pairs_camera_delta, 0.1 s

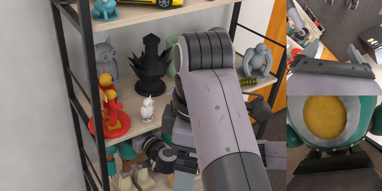R -49 86 985, -57 -52 64, -82 34 -45, 76. L 75 119 481, 0 80 60, -28 57 -77, 94. Camera 968, 0 -80 -60

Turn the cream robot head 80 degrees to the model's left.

R: position x=+2 y=-4 z=+5 rotation rx=+0.0 ry=-0.1 rz=-0.1 | L: position x=+0 y=+0 z=+0
